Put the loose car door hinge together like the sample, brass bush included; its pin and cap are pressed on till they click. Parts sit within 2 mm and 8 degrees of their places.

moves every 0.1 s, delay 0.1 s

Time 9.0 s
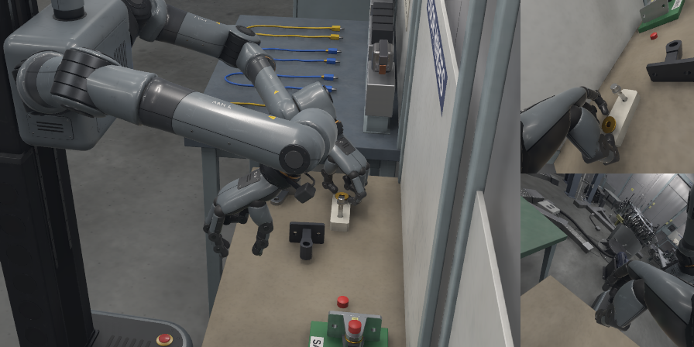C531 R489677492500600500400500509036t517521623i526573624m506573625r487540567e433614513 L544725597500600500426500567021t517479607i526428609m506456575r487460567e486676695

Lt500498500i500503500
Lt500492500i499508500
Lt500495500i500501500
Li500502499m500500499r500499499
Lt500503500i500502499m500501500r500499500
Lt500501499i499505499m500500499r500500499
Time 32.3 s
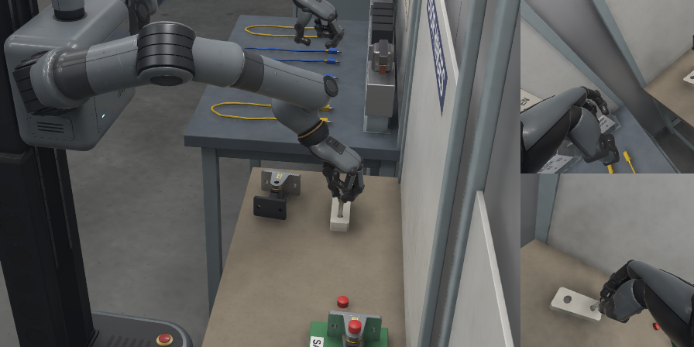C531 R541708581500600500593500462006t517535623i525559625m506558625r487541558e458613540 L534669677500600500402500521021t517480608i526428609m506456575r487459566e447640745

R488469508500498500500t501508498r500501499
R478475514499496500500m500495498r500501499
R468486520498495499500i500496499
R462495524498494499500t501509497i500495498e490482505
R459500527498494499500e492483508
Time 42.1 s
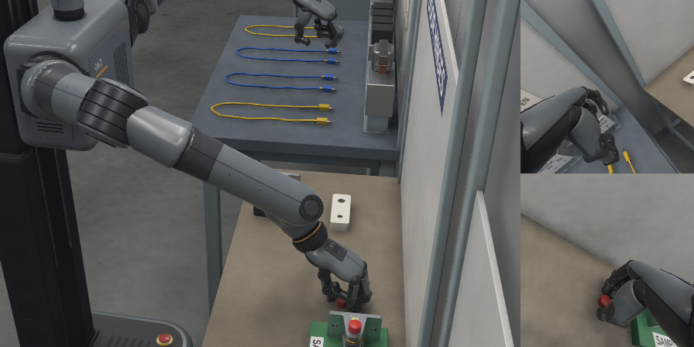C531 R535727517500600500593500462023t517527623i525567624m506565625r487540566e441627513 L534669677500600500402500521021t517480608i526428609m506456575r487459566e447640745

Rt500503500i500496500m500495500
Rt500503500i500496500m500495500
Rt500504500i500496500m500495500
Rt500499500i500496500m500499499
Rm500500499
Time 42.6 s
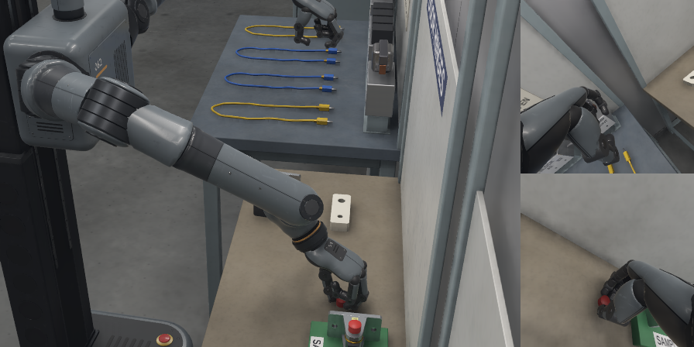C531 R535727517500600500593500462015t516529624i525562625m506560625r487540566e442627513 L534669677500600500402500521021t517480608i526428609m506456575r487459566e447640745

Rt501510498i500497499m500494498r500500499
Rt502520494i499493497m500490496r500500497
Rt502522493i499492497m500490496
Ri499491497r500500497
Rt502520493m500490495r500500497
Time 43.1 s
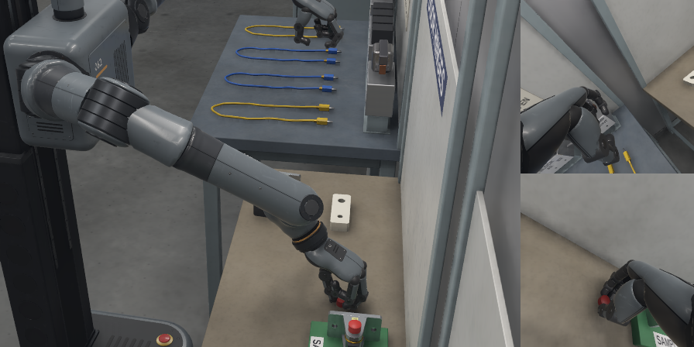C531 R535727517500600500593500462012t516531623i525561624m506558624r487540563e442627513 L534669677500600500402500521021t517480608i526428609m506456575r487459566e447640745

R500498500t503521493i499490496r500500497
R500489500r500500497
R500477500i499489496m500489495r500500497
R500467500t503522492
R499462502r500501498
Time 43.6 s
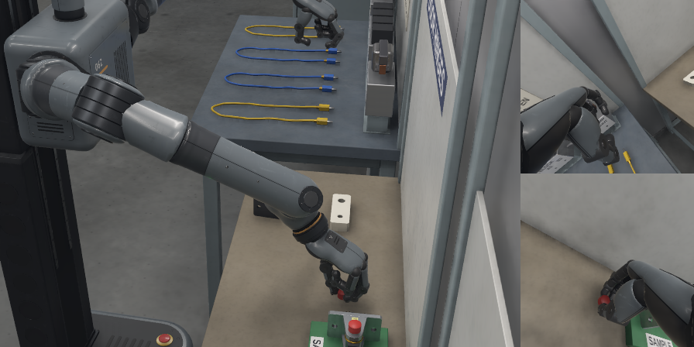C531 R535718517500600500593500462012t517531623i525561624m506558624r487540559e438624512 L534669677500600500402500521021t517480608i526428609m506456575r487459566e447640745

R496462509t503523492
R493466519500499501500t503524491i499488496m500488495r500501499
R489477533500498501500r500501499
R485489544500497500500e499483507
R483496550500497500500
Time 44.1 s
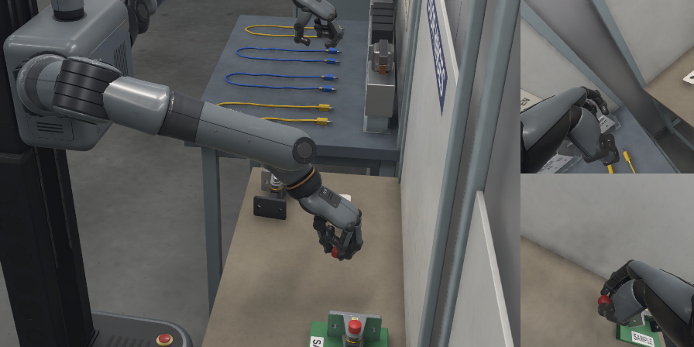C531 R531704531500600500594500465011t517532623i525561624m506558625r487542557e433615513 L534669677500600500402500521021t517480608i526428609m506456575r487459566e447640745

R482499551500497501500
R482501551500497501500
R482501551500497500500
R482500552500496500500
R482500551500496501500e515490518
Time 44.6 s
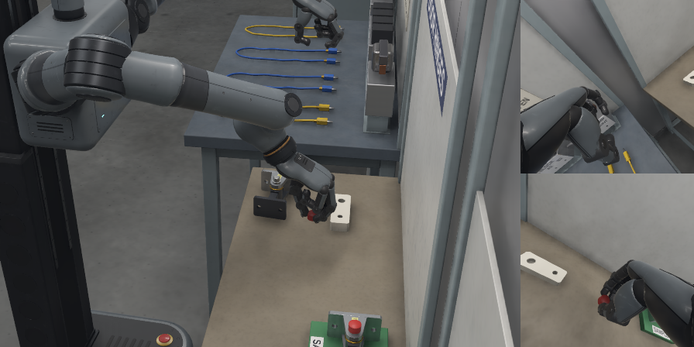C531 R521704559500600500595500470011t517532623i525561624m506558625r487542557e438610518 L534669677500600500402500521021t517480608i526428609m506456575r487459566e447640745

R483500551500497501500
R482500551500497501500
R482500551500497500500
R482500551500497500500
R483500549501497500500
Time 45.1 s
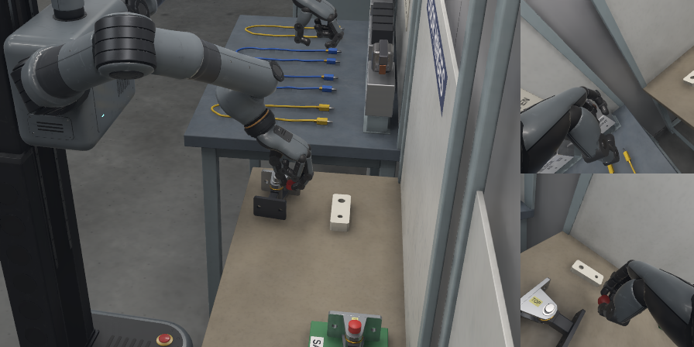C531 R512704587500600500597500476011t517532623i525561624m506558625r487542557e448606531 L534669677500600500402500521021t517480608i526428609m506456575r487459566e447640745

R485501545501497500500e516495528
R489503532
R493505518500499501500
R497504508
hold
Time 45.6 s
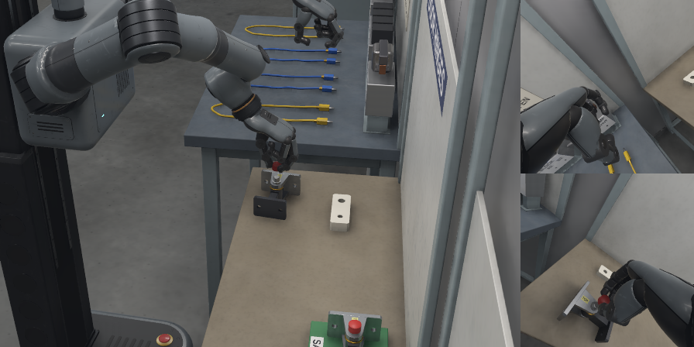C531 R508705602499600500598501479011t517532623i525561624m506558625r487542557e454605541 L534669677500600500402500521021t517480608i526428609m506456575r487459566e447640745

Rt502523491r500501500
hold
R499500500500500499500
R499502500499500499500
R500504499498500498500
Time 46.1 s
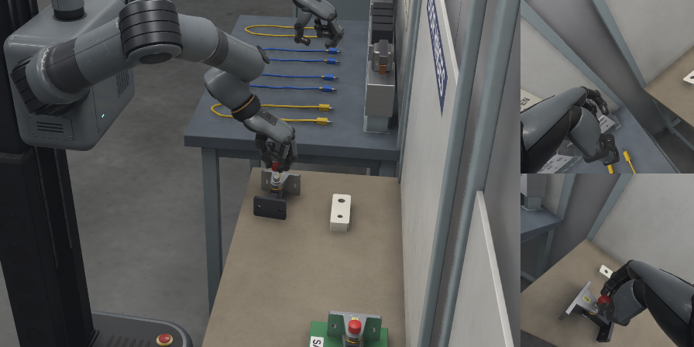C531 R507705602500600500598500479011t517532623i525562624m506558625r486543557e454605541 L534669677500600500402500521021t517480608i526428609m506456575r487459566e447640745

R500506499498500498500
R499506500498500498500
R499506500498500498500
R500506500
R500505500
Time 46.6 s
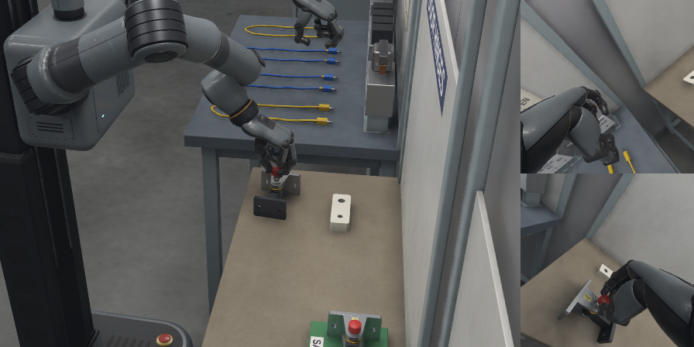C531 R508709602504600496598496479011t517532623i525562624m506558625r486543557e456606544 L534669677500600500402500521021t517480608i526428609m506456575r487459566e447640745

R500505499
R500505499
R500504500
hold
R500501500
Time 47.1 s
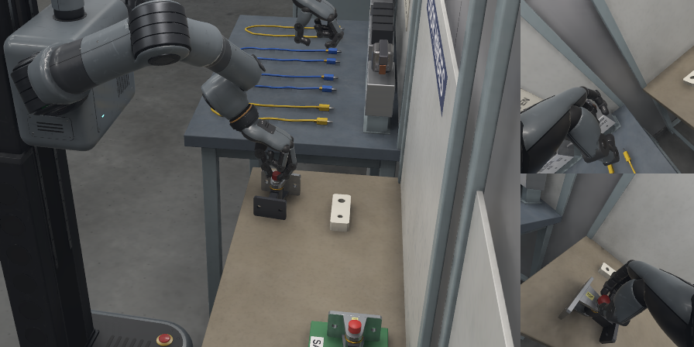C531 R508711602504600497598496479011t517532623i525562624m506558625r486543557e457607544 L534669677500600500402500521021t517480608i526428609m506456575r487459566e447640745

hold
hold
R499503500
R499506500t502524491i499486495m500486493
R500507500
R500507500
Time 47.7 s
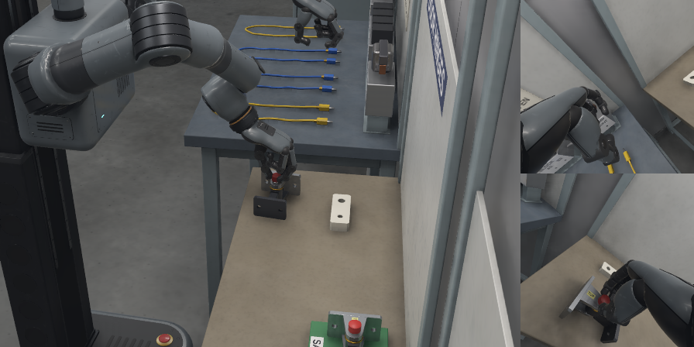C531 R508712602504600496598496479011t516532623i525562624m506558625r486543557e458608545 L534669677500600500402500521021t517480608i526428609m506456575r487459566e447640745

R500508500500500500500t503525491i499486495
R500509500
hold
hold
hold
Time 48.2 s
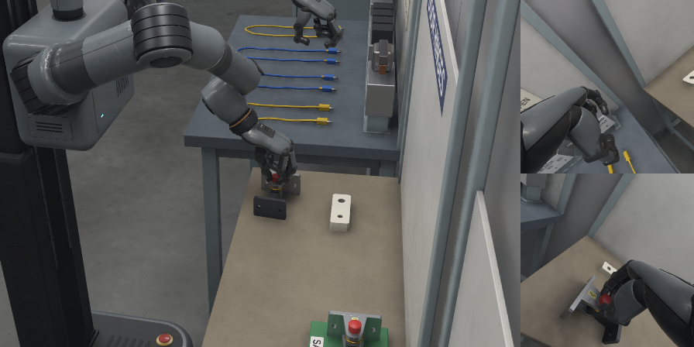C531 R508713602505600496598495479010t515532623i525561624m506557624r486543557e459609545 L534668677500600500402500521021t517480608i526428609m506456575r487459566e447640745

R499504500
R499502500t504519494i499490497m500491496
Rt501507498i500496499m500497499
R499502500t500499500i500501500m500501500
Rt500499500i500501500m500501500
Rt500498500i500501500m500501500
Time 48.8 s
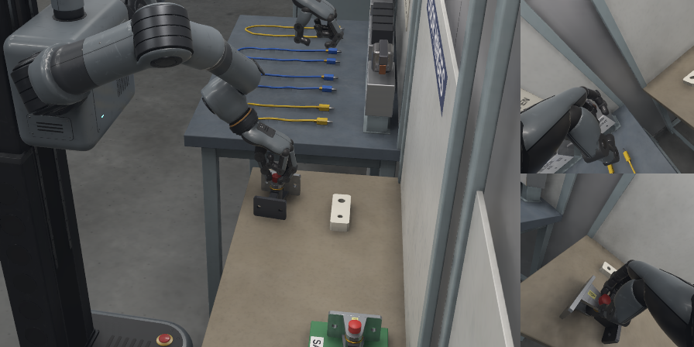C531 R508713602504600496598495479014t515530623i525563624m506559625r486543557e458609545 L534669677500600500402500521021t517480608i526428609m506456575r487459566e447640745

R500502500t500498500i500501500m500502500
Rt500495500i500505500m500507500r500499502
Rt501493500i501510499m500513499r500499505
Ri501508500m500511500r500499505
Rt501497500i500503500m500505500r500499506
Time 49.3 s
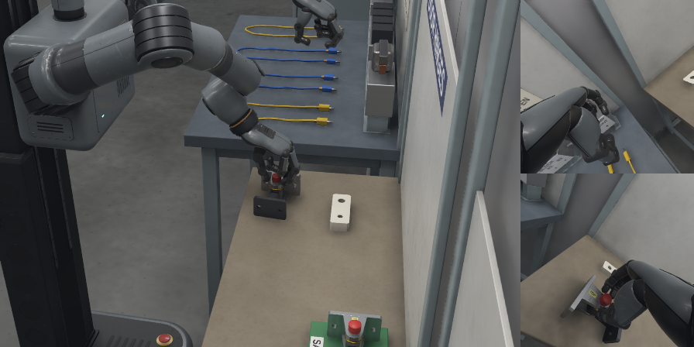C531 R508714602504600496598495479032t516523623i526572624m506571624r487542561e459609545 L534669677500600500402500521021t517480608i526428609m506456575r487459566e447640745

R500498500r500499505
R500489500r500499504
R500478500
R498470499
R497464498
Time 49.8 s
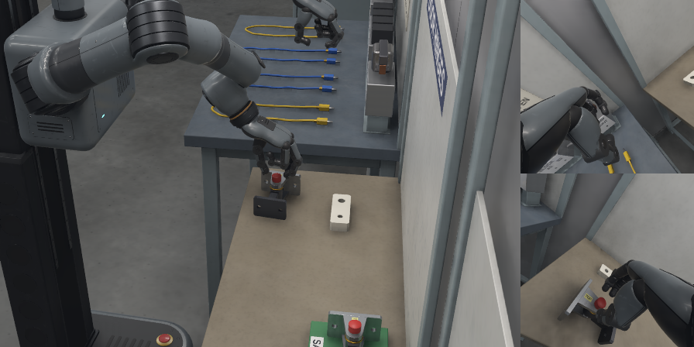C531 R507705602504600497598495479033t516522623i526572624m506572624r487540566e455605543 L534669677500600500402500521021t517480608i526428609m506456575r487459566e447640745

R493460497
R488460495501500502500e475481484
R482461493502500503500e471483481
R479464492502500503500
R483473493
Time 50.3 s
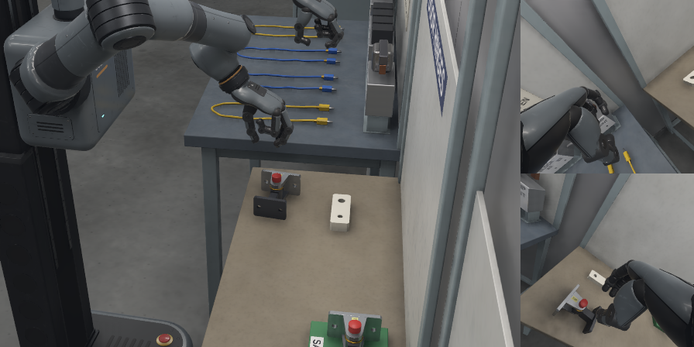C531 R500684599501600499598498479033t516522623i526572624m506572624r487540566e441596533 L534669677500600500402500521021t517480608i526428609m506456575r487459566e447640745

R489482495501500502500
R495491498
hold
hold
hold
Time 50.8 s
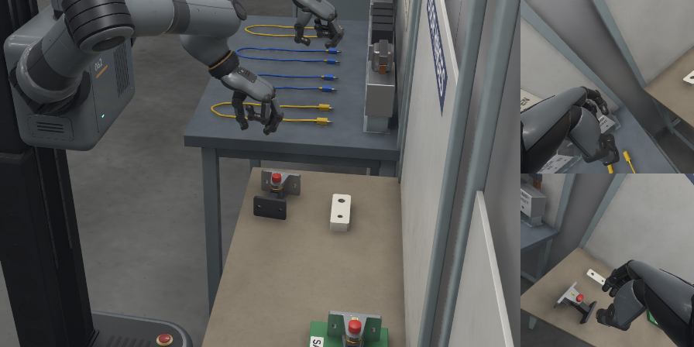C531 R497679598500600500598500479033t516522623i526572624m506572624r487540566e436595530 L534669677500600500402500521021t517480608i526428609m506456575r487459566e447640745

hold
hold
hold
hold
hold
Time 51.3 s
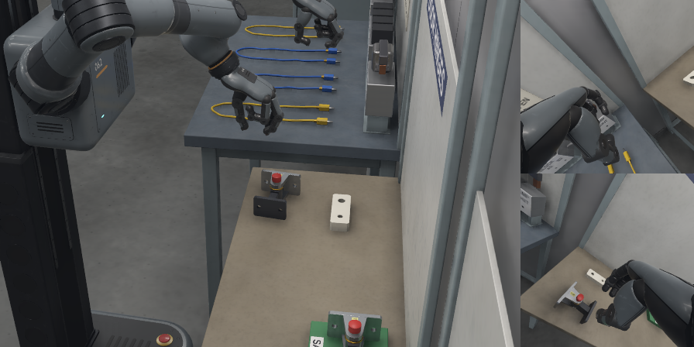C531 R497679598500600500598500479033t516522623i526572624m506572624r487540566e436595530 L534669677500600500402500521021t517480608i526428609m506456575r487459566e447640745

hold
hold
hold
hold
hold
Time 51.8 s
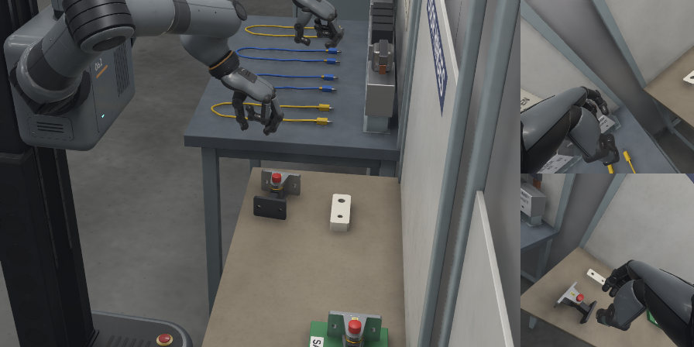C531 R497679598500600500598500479033t516522623i526572624m506572624r487540566e436595530 L534669677500600500402500521021t517480608i526428609m506456575r487459566e447640745

done
